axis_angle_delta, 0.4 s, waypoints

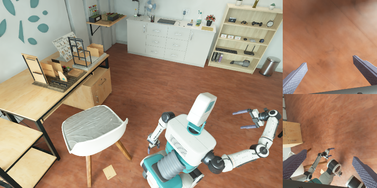R 549 -91 829, -19 64 -74, 17 -72 -67, 128. L 100 401 55, 0 0 -100, -100 0 0, 128. Base. Camera -674 -380 1840, 44 63 -64, 84 -54 4

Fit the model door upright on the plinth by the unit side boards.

right position: 0.0 0.0 0.0
left position: 0.0 0.0 0.0
base: -4.4 0.0 0.3
